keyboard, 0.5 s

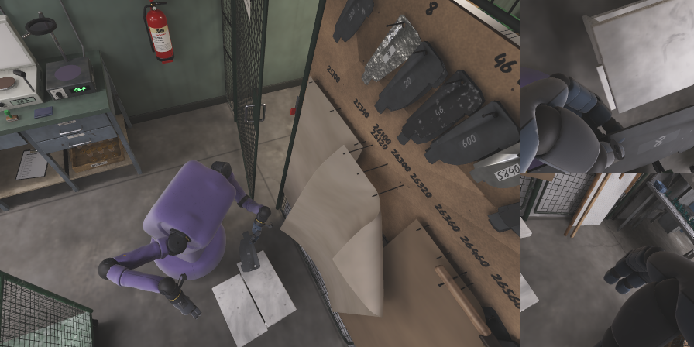R -241 1503 249, 0 100 0, 74 0 -68, 83, tips 17 -11 104, 26 92 107, 7 92 107. L 34 1685 640, -58 15 -80, -10 -99 -11, 0, tips 17 -32 105, 26 -44 106, 7 -44 106. Camera 2338, 5 83 56, 100 -5 0

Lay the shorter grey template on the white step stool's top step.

L> d24 f10 s25 i1
